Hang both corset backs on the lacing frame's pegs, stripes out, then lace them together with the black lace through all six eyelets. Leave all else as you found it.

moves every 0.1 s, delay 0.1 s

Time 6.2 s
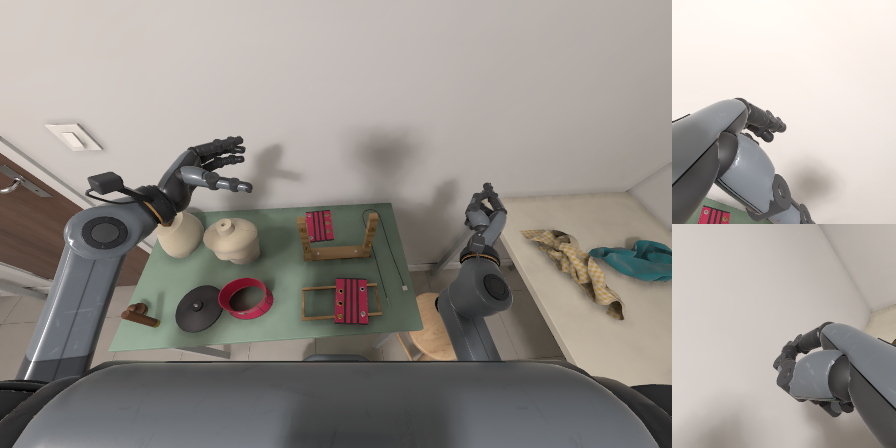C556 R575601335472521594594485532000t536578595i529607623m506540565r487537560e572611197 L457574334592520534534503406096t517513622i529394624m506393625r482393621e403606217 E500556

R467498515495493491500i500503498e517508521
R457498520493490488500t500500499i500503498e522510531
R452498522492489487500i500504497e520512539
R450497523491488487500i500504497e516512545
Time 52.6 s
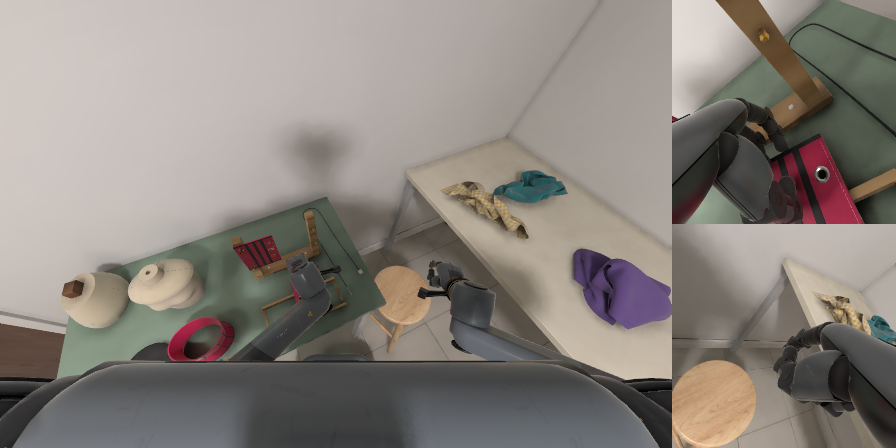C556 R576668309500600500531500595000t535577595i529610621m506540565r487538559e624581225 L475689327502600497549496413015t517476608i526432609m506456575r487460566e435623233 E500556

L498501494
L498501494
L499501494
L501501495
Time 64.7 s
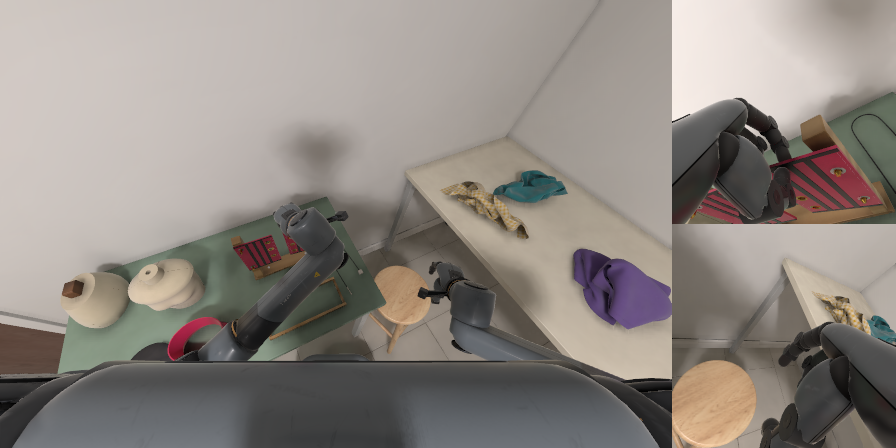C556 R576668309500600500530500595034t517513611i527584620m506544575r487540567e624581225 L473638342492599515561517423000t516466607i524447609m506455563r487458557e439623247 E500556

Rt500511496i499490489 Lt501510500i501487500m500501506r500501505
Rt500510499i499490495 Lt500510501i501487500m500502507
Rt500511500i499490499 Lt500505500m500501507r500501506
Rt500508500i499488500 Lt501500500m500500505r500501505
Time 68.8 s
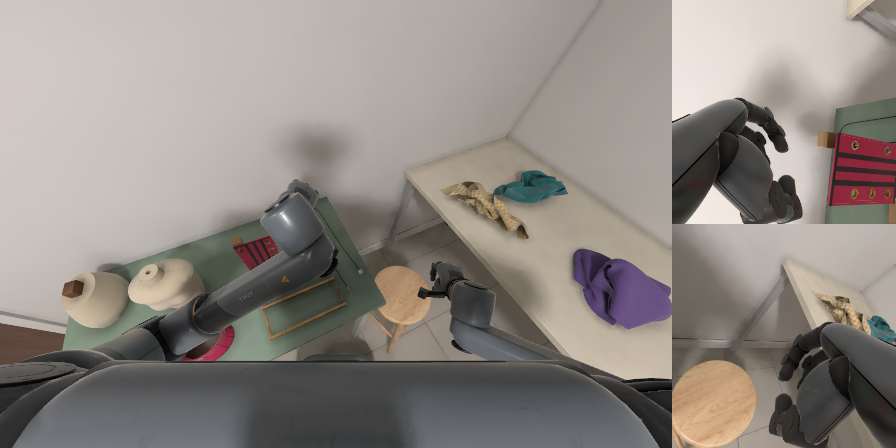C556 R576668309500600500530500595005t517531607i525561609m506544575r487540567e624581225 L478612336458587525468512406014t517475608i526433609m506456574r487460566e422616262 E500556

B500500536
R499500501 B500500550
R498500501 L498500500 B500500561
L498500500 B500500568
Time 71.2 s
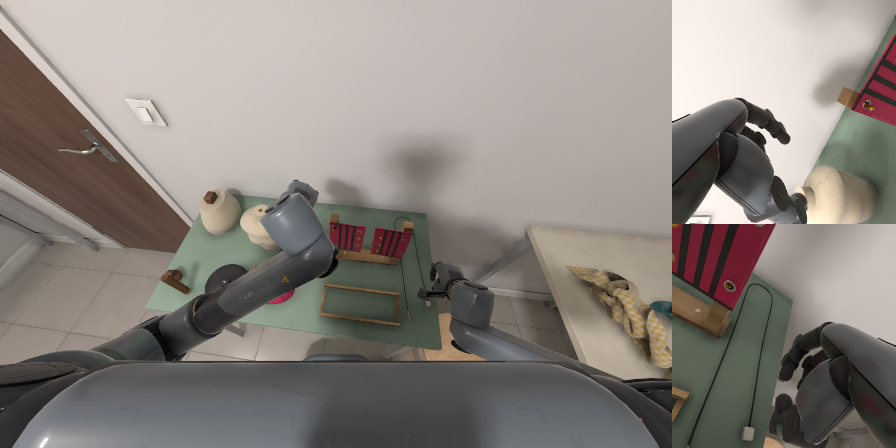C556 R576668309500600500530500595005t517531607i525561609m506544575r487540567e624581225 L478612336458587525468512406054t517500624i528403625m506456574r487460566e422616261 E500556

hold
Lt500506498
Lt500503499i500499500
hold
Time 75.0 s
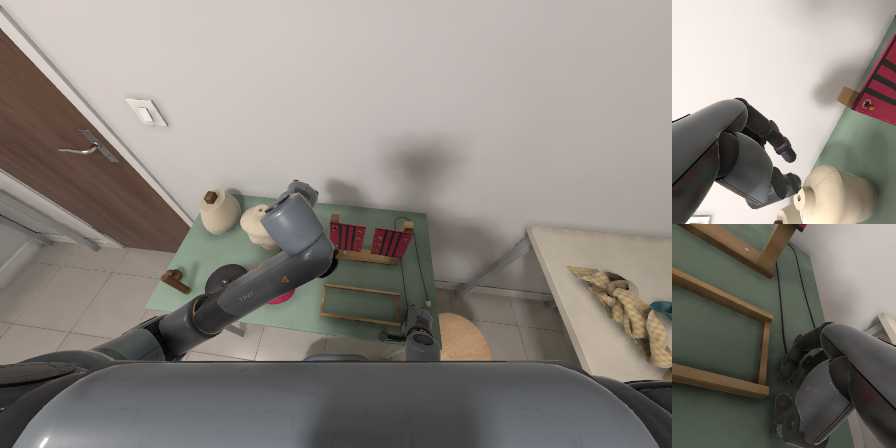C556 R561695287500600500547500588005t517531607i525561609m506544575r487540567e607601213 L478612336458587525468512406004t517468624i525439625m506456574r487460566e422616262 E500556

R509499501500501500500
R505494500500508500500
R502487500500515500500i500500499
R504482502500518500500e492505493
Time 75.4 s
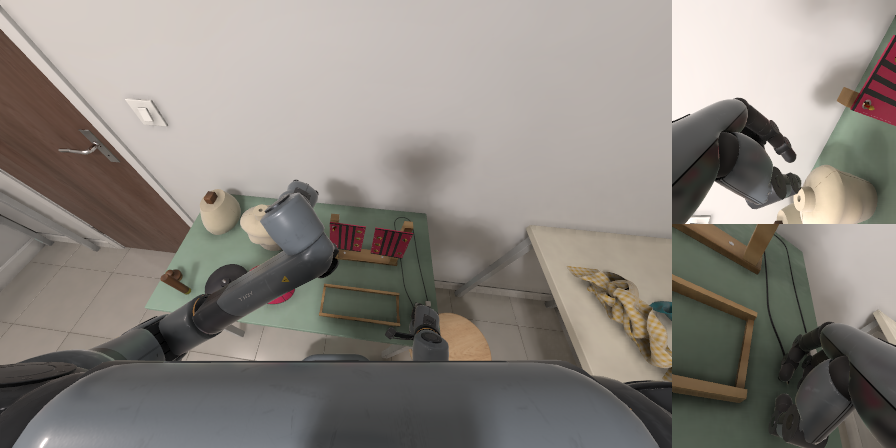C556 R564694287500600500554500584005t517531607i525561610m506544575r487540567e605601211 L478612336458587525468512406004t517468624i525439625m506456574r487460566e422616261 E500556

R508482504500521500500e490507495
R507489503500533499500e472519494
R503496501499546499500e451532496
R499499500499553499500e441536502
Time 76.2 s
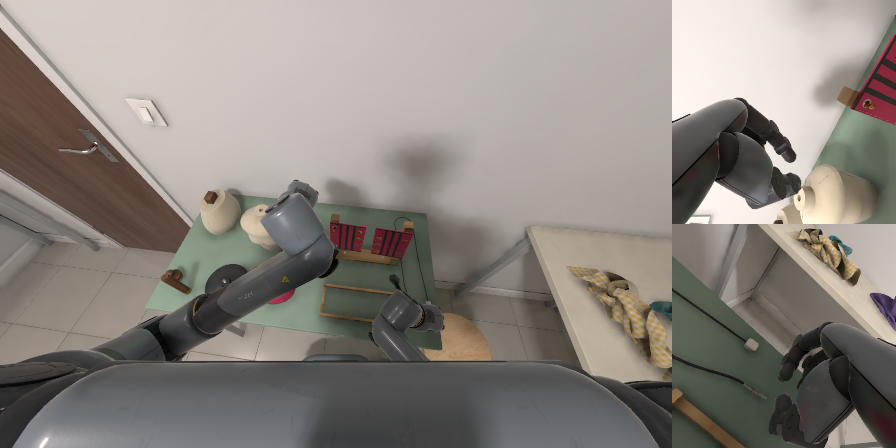C556 R567688289500600501599500484005t517531608i525561609m506544575r487540567e572619212 L478612336458587525468512406004t517468624i525439625m506456574r487460566e422616261 E500556

R499501500499509500500
hold
hold
R500507503501502500500
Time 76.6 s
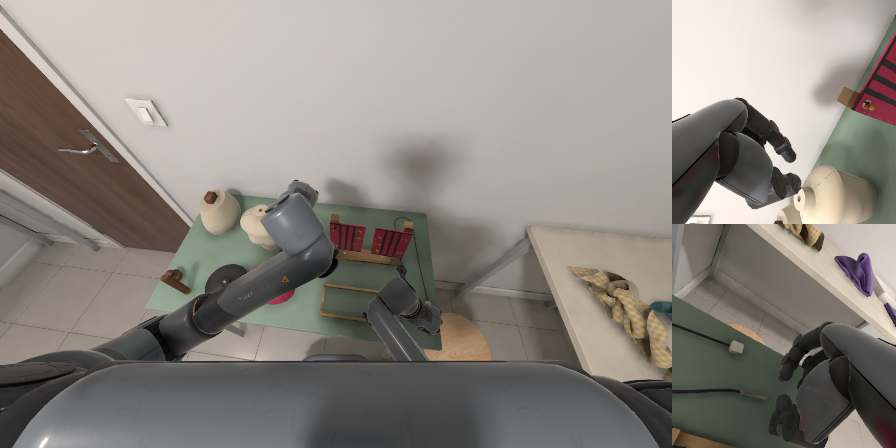C556 R567688289500600500595500469005t517531608i525561609m506544575r487540567e569620214 L478612336458587525468512406004t517468624i525439625m506456574r487460566e422616262 E500556

R500515505501504500500
R500516504
R499513502
R499507500
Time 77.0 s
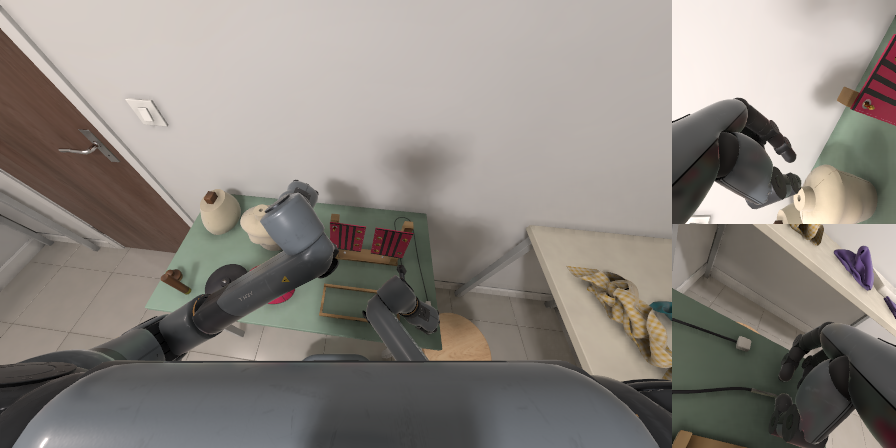C556 R567693290500600500594500466005t517531608i525561609m506544575r487540567e567621216 L478612336458587525468512406004t517468624i525439625m506456574r487460566e422616261 E500556

R500502499500500500500
hold
hold
hold
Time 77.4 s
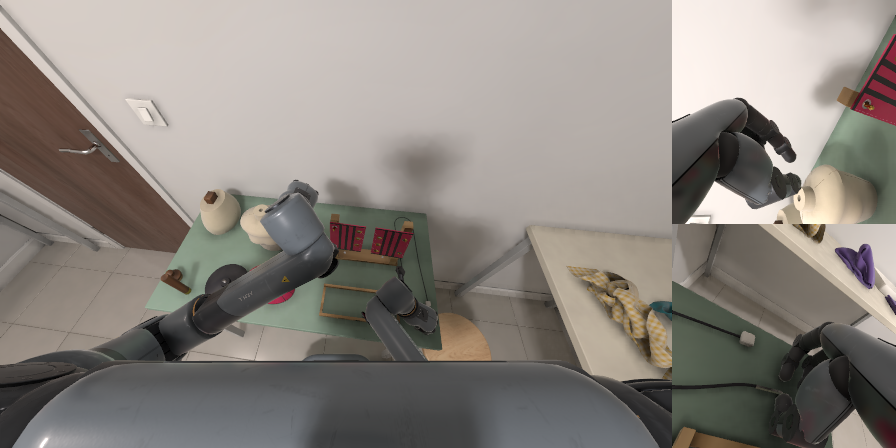C556 R567694290500600500594500466005t517531608i525561609m506544575r487540567e567621217 L478612336458587525468512406004t517468624i525439625m506456574r487460566e422616261 E500556

R500502501
R500504500
R500504500
R500504500
R500500500
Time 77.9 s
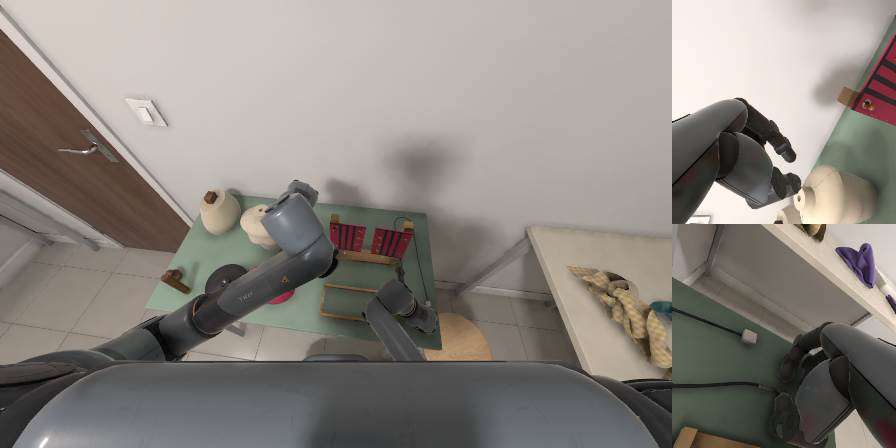C556 R567696290500600500594500466004t517531607i525561608m506544575r487540567e567621217 L478612336458587525468512406004t517468624i525439625m506456574r487460566e422616262 E500556

Rt500500501i500500501
hold
hold
hold
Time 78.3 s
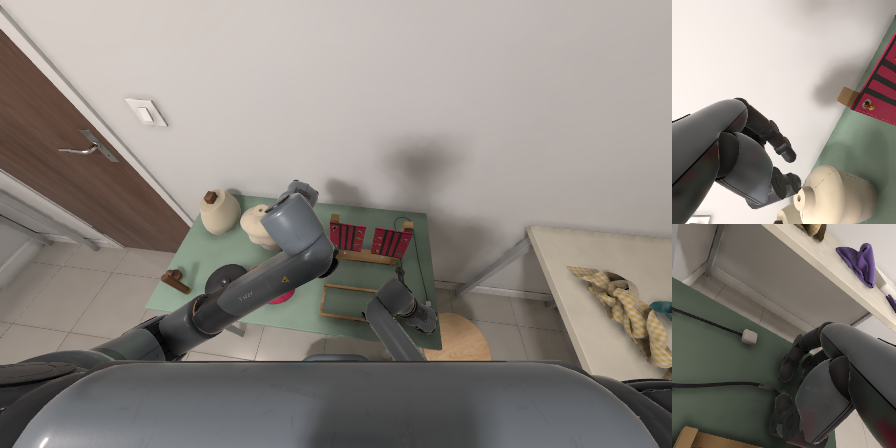C556 R567696290500600500594500466004t517532608i525561609m506544575r487540567e567621217 L478612336458587525468512406004t517468624i525439625m506456574r487460566e422616262 E500556

hold
Rt500502500i500498500
Rt500505500i500495500
hold
R500501500i500495500
Rt500503500i500495500
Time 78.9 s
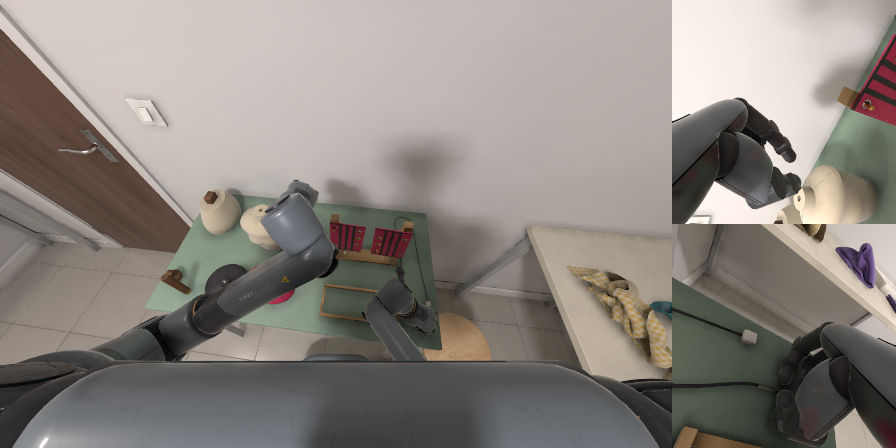C556 R567696290500600500594500466000t517536607i525556609m506544575r487540567e567621217 L478612336458587525468512406004t517468624i525439625m506456574r487460566e422616262 E500556

Ri500495500
Rt500503500i500496500
Rt500503500
Rt500500499i500499499r500500499
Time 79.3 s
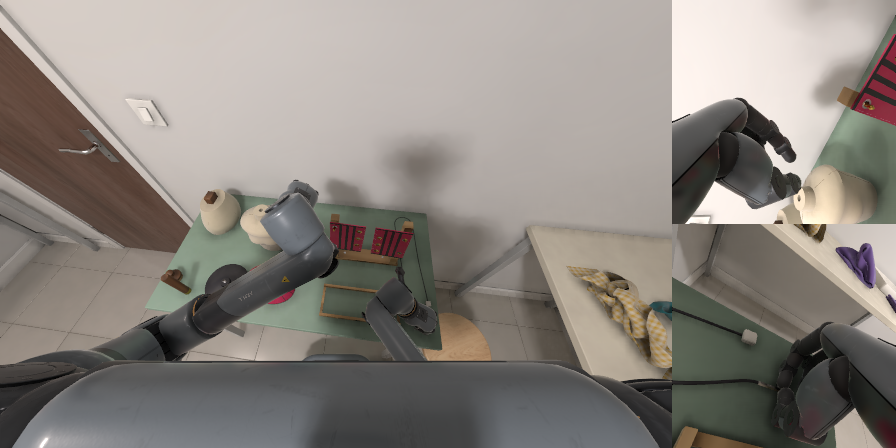C556 R567696290500600500594500466000t517538608i524552609m506544575r487540567e567621217 L478612336458587525468512406004t517468624i525439625m506456574r487460566e422616262 E500556

R500502500t501502498i500497497m500500497r500500497
hold
Ri500496498m500500497r500500497
R500500500m500500497r500500497
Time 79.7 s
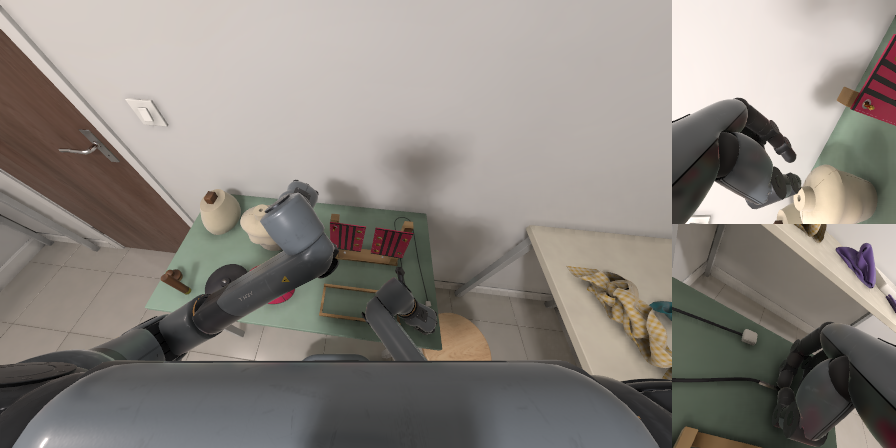C556 R567696290500600500594500466000t517538607i524552608m506544572r487540564e567621217 L478612336458587525468512406004t517468624i525439625m506456574r487460566e422616262 E500556

Rm500500497r500500497
hold
Rm500500497r500500497
hold
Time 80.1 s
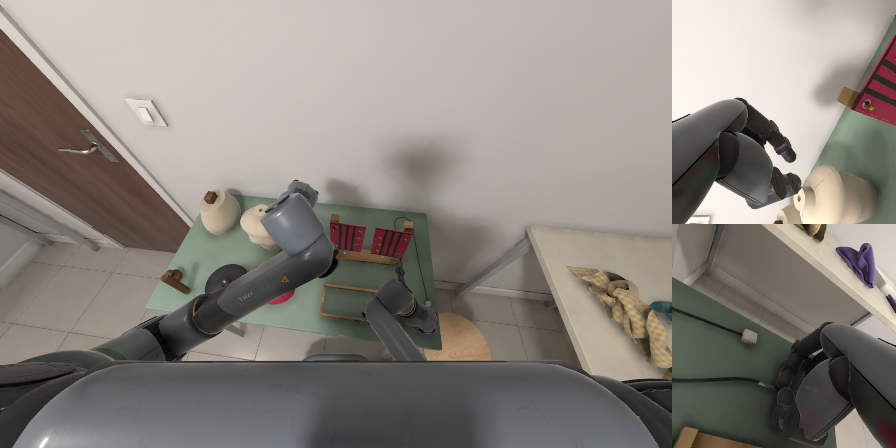C556 R567696290500600500594500466000t517538607i524551608m506544569r487540561e567621217 L478612336458587525468512406004t517468624i525439625m506456574r487460566e422616262 E500556

hold
R500495500m500500497r500501499
R500489500
R500485502500497500500
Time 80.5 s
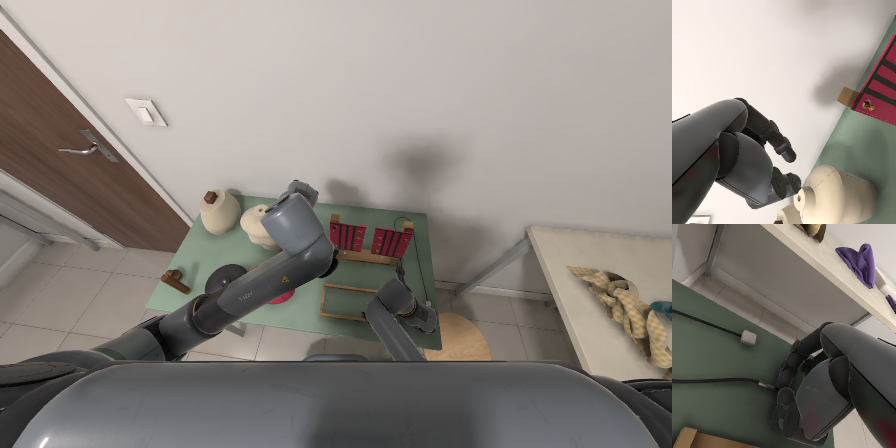C556 R567694290500600500594500466000t517538607i524551608m506544566r487541559e567621216 L478612336458587525468512406004t517468624i525439625m506456574r487460566e422616261 E500556

R500482504500494500500
R501477508500489500500
R501473511500484500500
R501473512499482500500
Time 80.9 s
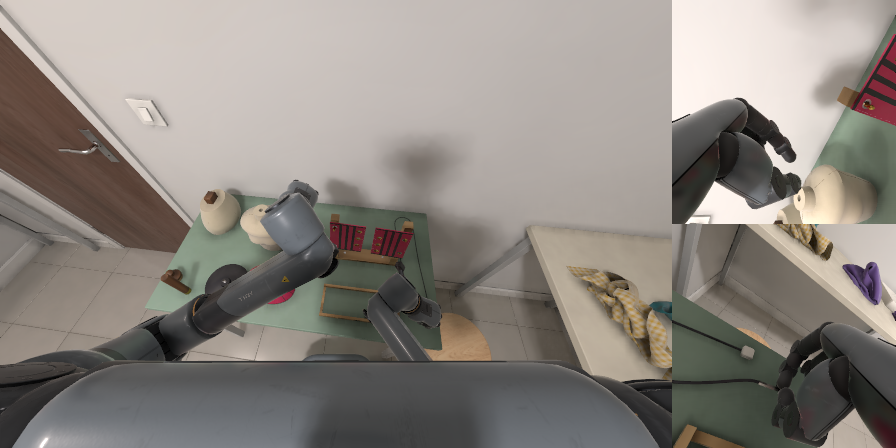C556 R567684293500600500598500481000t517538607i524551608m506544565r487541559e571620215 L478612336458587525468512406004t517468624i525439625m506456574r487460566e422616261 E500556

R500474511499482501500e522496502
R500475512499481501500 L502500499500503502500
R500478511498482501500 L504501498500507505500
R499478511498482501500 L506502497499510508500
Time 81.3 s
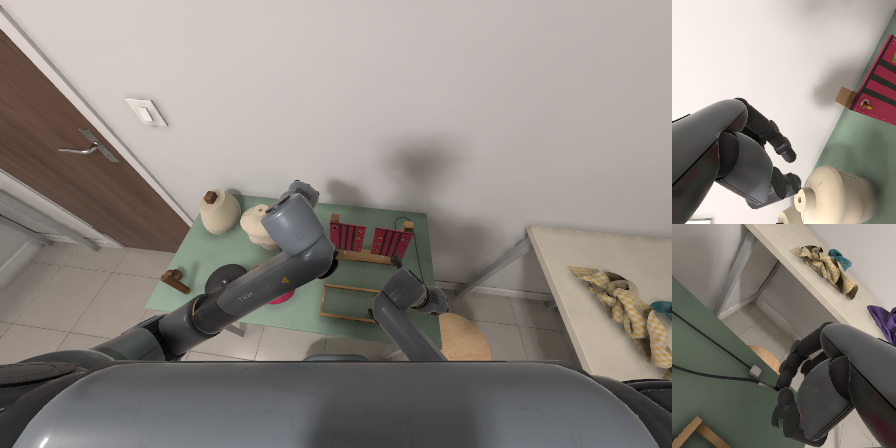C556 R567673298499600498600501509000t517538607i524551608m506544565r487541559e580618216 L479612335457586527463511408004t517468624i525439625m506456574r487460566e421615262 E500556

R499478512498481501500 L507502496499513509500
R500478512498481501500 L508502496499515510500
R500478511499482502500 L508502496499515511500
R499478511499482502500e521491506 L508502496500515511500
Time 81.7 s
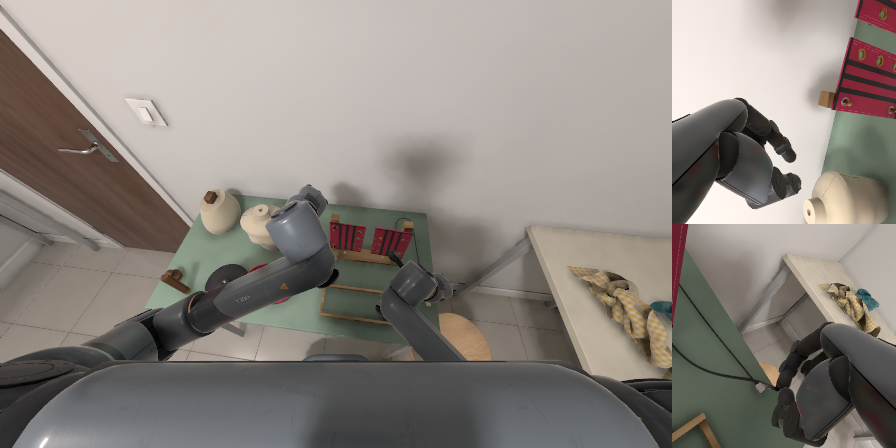C556 R567663303499600495593503536000t517538607i524551608m506544565r487541559e588615217 L482613334450579536444502417004t517468624i525439625m506456574r487460566e418613265 E500556

R499478511498482501500 L508502495500515510500
R499478511498481501500 L509502495500515510500
R498479510499481502500 L508502496500514511500
R497481510499482502500 L508503496500514511500
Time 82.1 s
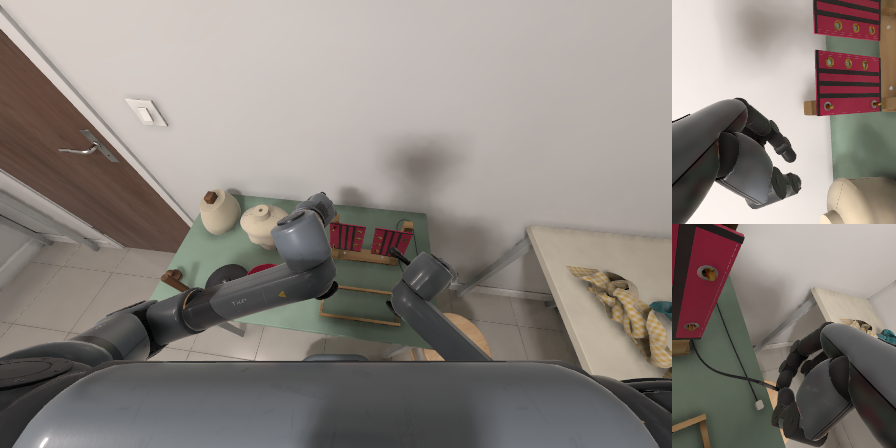C556 R566654307499600492580506560000t517538607i524551608m506544565r487541559e596612220 L485613332447570547428492431004t517468624i525439625m506456574r487460566e415610268 E500556

R496482510499482502500 L508502495500515511500
R495482510500481503500 L508502495501515511500
R494482509500482503500e517489506 L507502495501514511500
R495483509500482502500 L507503495501514511500
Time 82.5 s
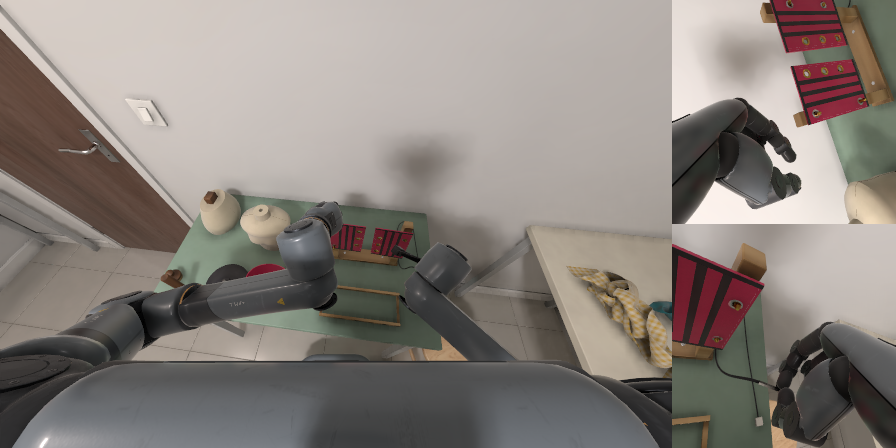C556 R564647311498600491560509580000t517538607i524551608m506544565r487541559e603608223 L489614331447560560417479448004t517468624i525439625m506456574r487460566e413607271 E500556

R495483509500482502500 L508503496501514511500
R495483510499482503500 L507503496501514511500
R494483510499481503500 L507502496501515511500
R494483509500481503500 L507502495501515511500
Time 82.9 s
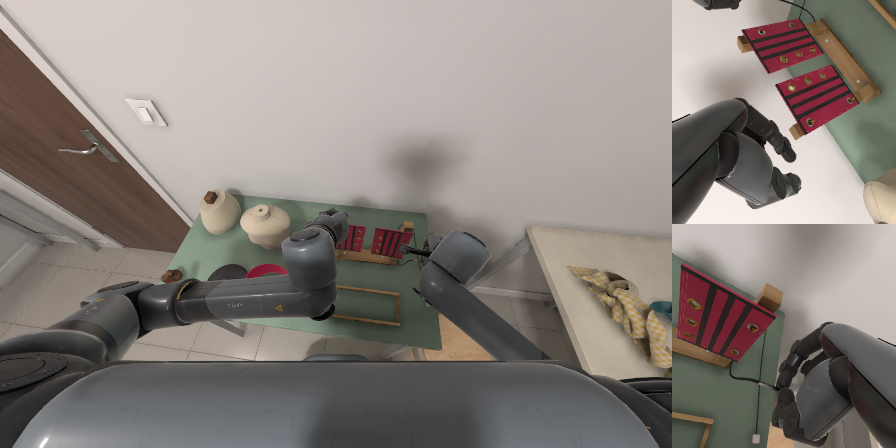C556 R561639316497599489535511593000t518538607i524551608m506544565r487541559e608604226 L492615329452550572413465466004t517468624i525439625m506456574r487460566e411603275 E500556

R495483509500482503500 L507502495502514511500
R495483509499482502500 L507503495502514511500
R494483509499481502500e497504507 L507503496502514511500
R494483510500481503500e486514504 L506503496502514511500
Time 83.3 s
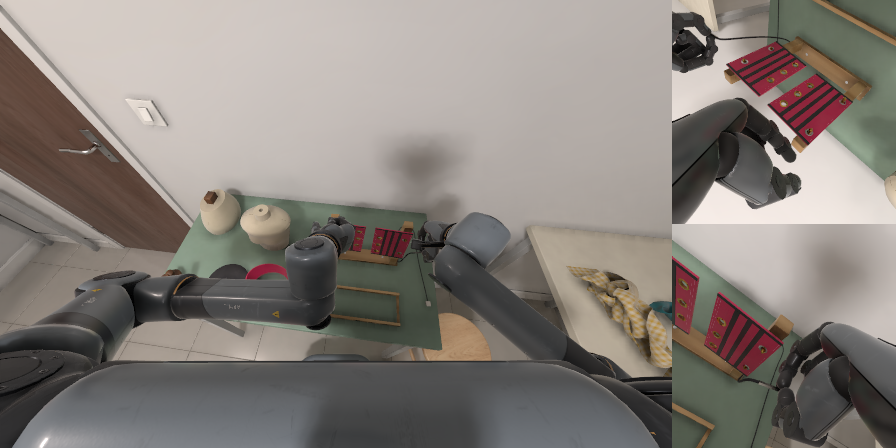C556 R559632319498599487508513599000t518538607i524551608m506544565r487541559e611602230 L495616328460540582415451483004t517468624i525439625m506456574r487460566e409600278 E500556

R494483510500482503500e489512508 L506502496502514511500
R494483509500482502500e499502514 L506502496502514511500
R494484509499482502500 L507502496503514511500
R493487509500482503500 L507502496503514511500
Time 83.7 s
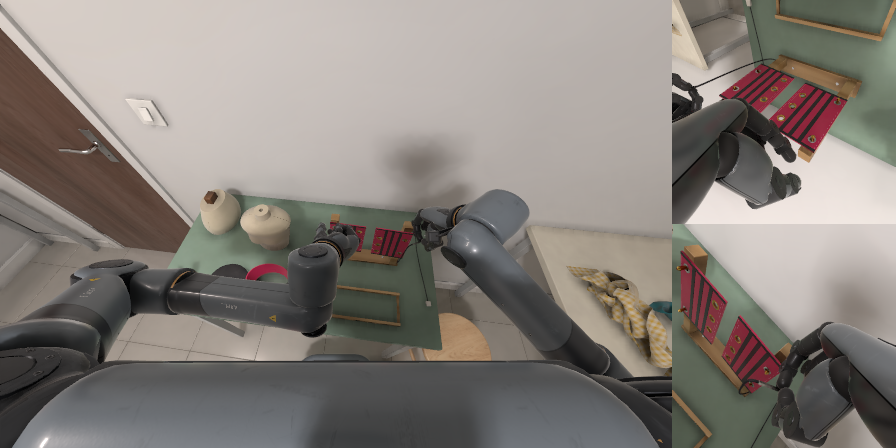C556 R556625324498599486480513597000t518538607i524551609m506544565r487541559e609604235 L499616326472531591422437498004t517468624i525439625m506456574r487460566e409596282 E500556

R491491510501481502500 L506502496503514511500
R487495510502482502500 L506502496503514511500
R484498510502482502500 L506503496503514512500
R483501510503482501500 L506502497503514512500
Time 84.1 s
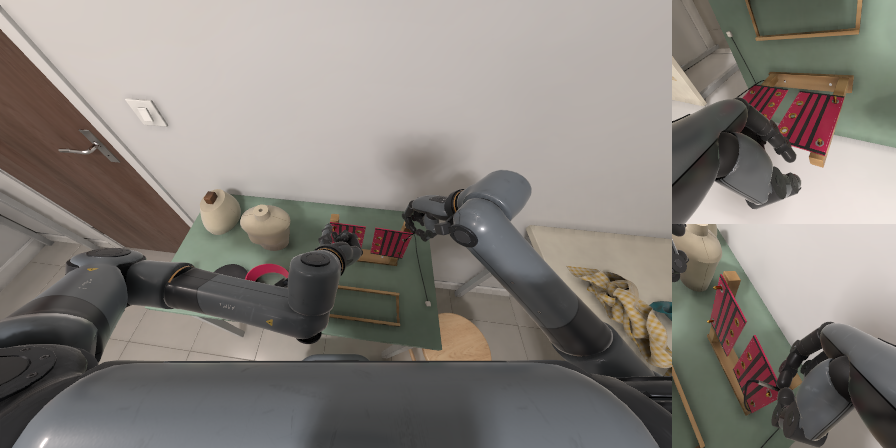C556 R551622328499599487454511588000t518538607i524551608m506544565r487541559e611602243 L502617325487523597435424509004t517468624i525439625m506456574r487460566e408592286 E500556

R482503510504482501500 L506502497503514511500
R482504510504482501500 L506502496504514511500
R482504510504482501500 L506502496504514511500e500487510
R482504510504481502500 L507502497504514511500
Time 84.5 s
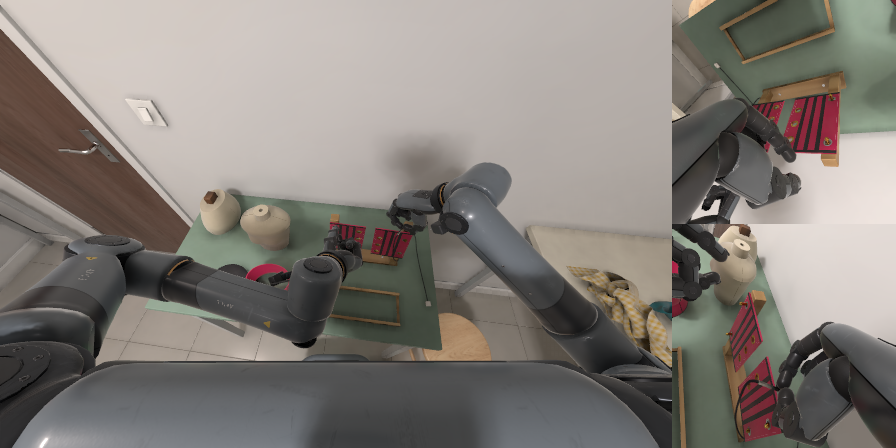C556 R543624332501600493432506573000t518538607i524551608m506544565r487541559e610602250 L506618323504516599452414516004t517468624i525439625m506456574r487460566e408587290 E500556

R482504510503482502500 L508502498503514511500
R482504510503482501500 L515503498503512509500
R481504510504482501500 L523504500502509507500
R482505509503486501500 L530505501501505504500
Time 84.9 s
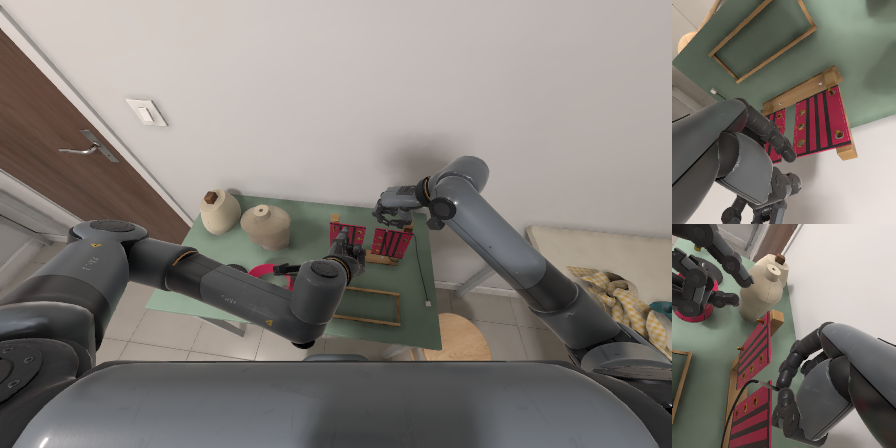C556 R536626337501600498414502552000t518538607i524551608m506544565r487541559e608601258 L513619323519514597468407519004t517468624i525439625m506456574r487460566e414585295 E500556

R483506508502490501500 L532504502
R483506506501494501500 L530503502
R483506504 L524503502500500500500
R488504502 L514502500
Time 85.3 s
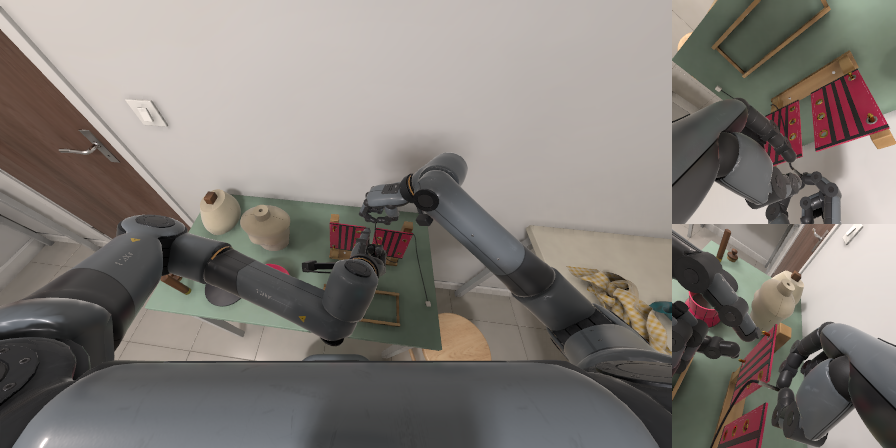C556 R528629340500600500410500543000t518538607i524551608m506544565r487541559e604602264 L525621324520513597470407519004t517468624i525439625m506456574r487460566e426589298 E500556

hold
hold
hold
hold
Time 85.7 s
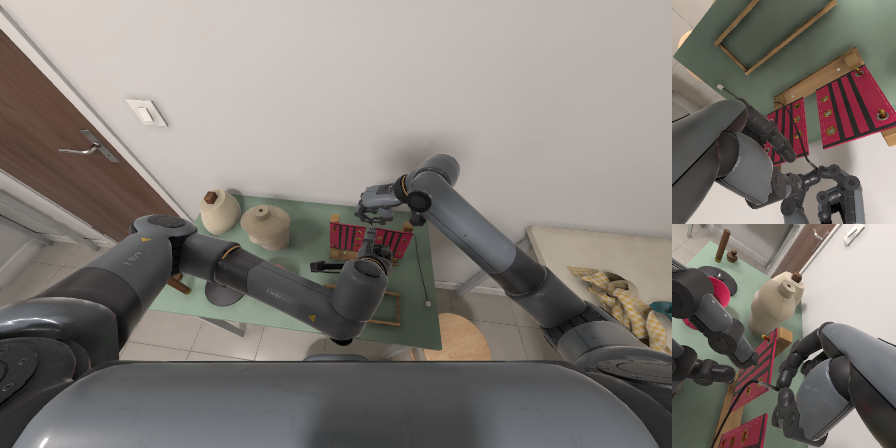C556 R527629340500600500410500543000t518538607i524551608m506544565r487541559e604603265 L526621324521513597469407519004t517468624i525439625m506456574r487460566e427589299 E500556

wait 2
L500500500
hold
L499502502
L496507507501500500500
L493512511502500500500
